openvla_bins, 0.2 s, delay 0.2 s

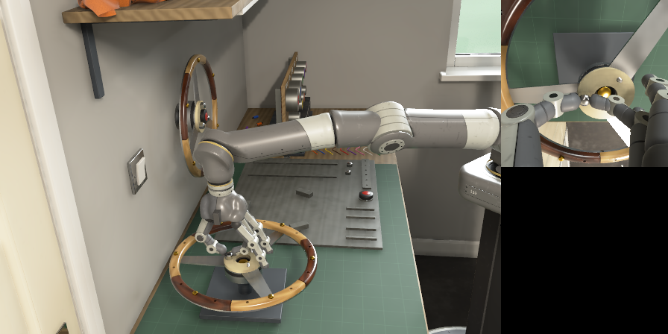R -54 214 1307, 9 90 43, 98 1 -21, 12, tips 0 -18 159, 30 95 176, 0 17 162, -30 94 176. Base. Camera 879, -6 -90 -43

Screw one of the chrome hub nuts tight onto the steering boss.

128 127 128 128 128 128 26 128 123 130 128 128 128 128 137 132 128 128 128 128 128 128
